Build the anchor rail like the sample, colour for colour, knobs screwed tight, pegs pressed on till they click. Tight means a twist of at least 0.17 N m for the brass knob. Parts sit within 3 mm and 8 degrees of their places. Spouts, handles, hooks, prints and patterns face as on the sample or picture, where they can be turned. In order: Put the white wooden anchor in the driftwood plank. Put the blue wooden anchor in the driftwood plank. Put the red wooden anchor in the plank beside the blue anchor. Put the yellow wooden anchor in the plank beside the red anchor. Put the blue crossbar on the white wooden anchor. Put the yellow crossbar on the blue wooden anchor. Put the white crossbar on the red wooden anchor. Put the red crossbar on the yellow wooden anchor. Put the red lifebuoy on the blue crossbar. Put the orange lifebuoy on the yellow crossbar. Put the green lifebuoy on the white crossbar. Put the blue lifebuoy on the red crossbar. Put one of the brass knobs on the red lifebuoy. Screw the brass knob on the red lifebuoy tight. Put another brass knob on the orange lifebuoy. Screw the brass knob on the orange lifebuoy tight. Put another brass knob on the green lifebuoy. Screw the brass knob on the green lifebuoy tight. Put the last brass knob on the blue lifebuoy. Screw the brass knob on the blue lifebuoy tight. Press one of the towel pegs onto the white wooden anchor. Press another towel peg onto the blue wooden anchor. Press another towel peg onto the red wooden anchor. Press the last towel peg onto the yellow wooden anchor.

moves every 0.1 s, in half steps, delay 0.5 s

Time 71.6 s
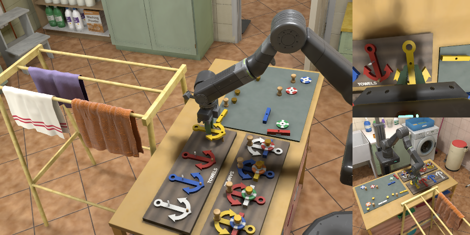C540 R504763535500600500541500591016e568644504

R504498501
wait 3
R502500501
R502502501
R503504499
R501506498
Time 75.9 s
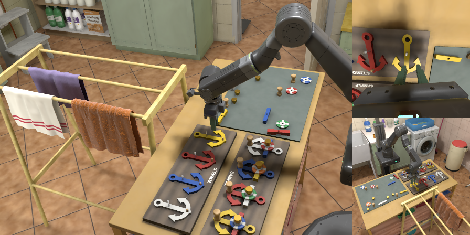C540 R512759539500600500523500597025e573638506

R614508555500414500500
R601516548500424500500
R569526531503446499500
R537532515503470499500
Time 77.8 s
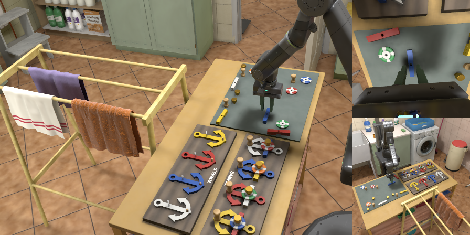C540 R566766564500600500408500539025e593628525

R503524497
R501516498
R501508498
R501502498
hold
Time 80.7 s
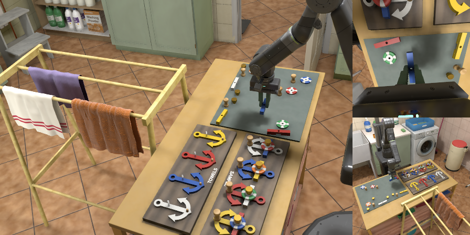C540 R561756558500600500408500539015e597623519

R416498403
R416498403
R415500404
R415500404
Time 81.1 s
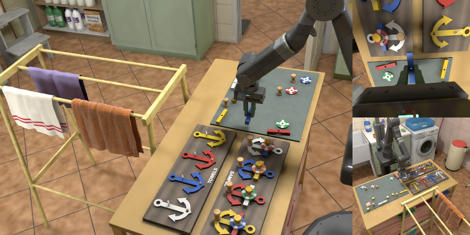C540 R542752538500600500408500539015e592622507

R413498404500502500500
R413498404
R416500403
R417500405
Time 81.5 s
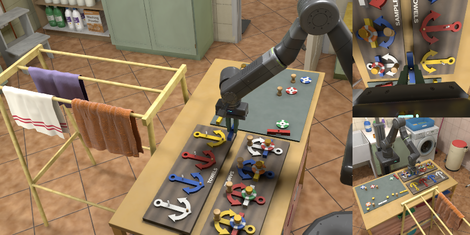C540 R523752518500600500408500539015e584626495

R417498405
R415498404499502502500
R415498404
R415500404
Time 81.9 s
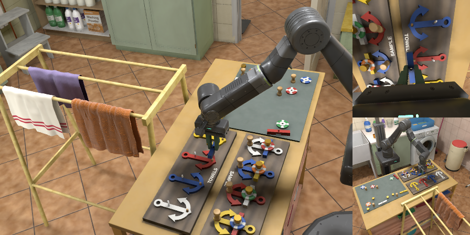C540 R504752497501600501408500540015e575633484

R418504408
R426516415
R437528430
R461536457
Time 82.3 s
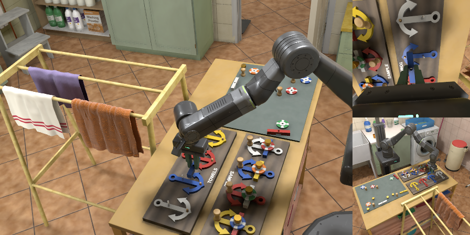C540 R485752476501600501409500541015e566645473

R484538481
R498528495
R502516501
hold
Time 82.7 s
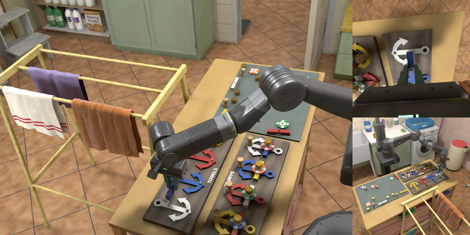C540 R467755457501600501409500541015e556664463

hold
hold
hold
hold
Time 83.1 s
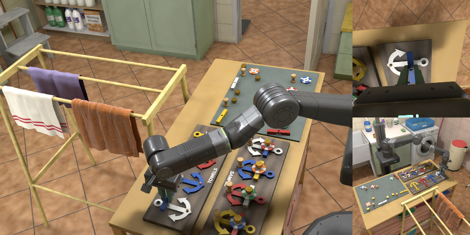C540 R463763453500600500409500541015e552675459

R503496503
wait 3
R504498501
R504500501
R504502501
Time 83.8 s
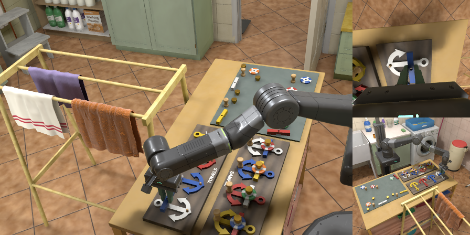C540 R463763453500600500409500541015e551676460

R502506501
R502508501
R502508501
R504506501
R504506501
R504508501
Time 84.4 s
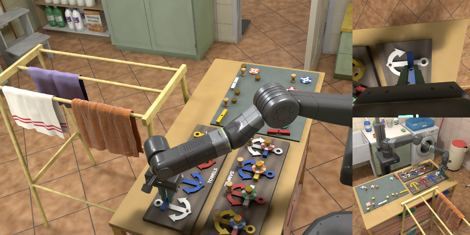C540 R463763453500600500409500541015e551675460

R504508500
R503508499
R502508501
R502508501
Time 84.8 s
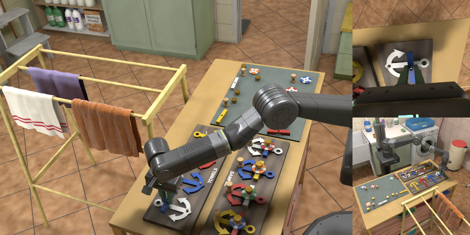C540 R463765453500600500409500541015e551677460

R504506501
R504506501
R502506501
R502506501498502499510
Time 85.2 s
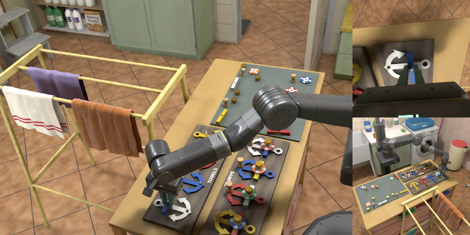C540 R463767453500600500409500541015e551678459

R502502501498502499508
hold
hold
R504498501
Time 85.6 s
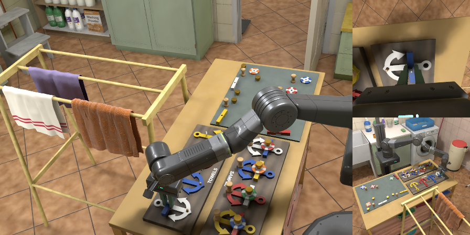C540 R463770453500600500409500541015e550679459

hold
hold
hold
R502480501
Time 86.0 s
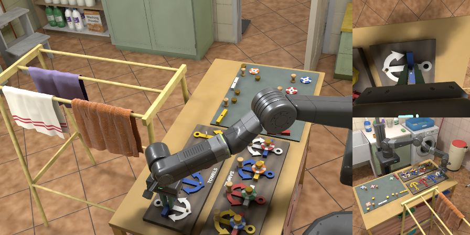C540 R463771453500600500409501542023e550680460

R504462501
R506448507
R511446517500500500504
R524456548
R539470582500502500500
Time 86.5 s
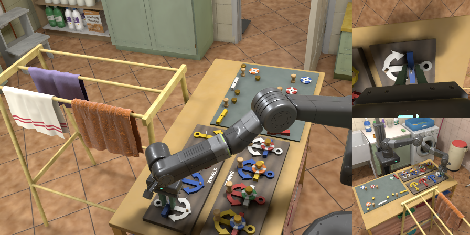C540 R463771453500600500409501542023e550680460

R550484608
R557494617500502500500
R560498620502502501500
R560498622502502501500
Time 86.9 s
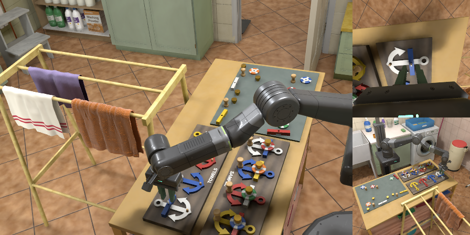C540 R464761455500600500409500542023e552673461

R558498621500502500500
R558500621500504500500
R560500622
R560498622500502500500
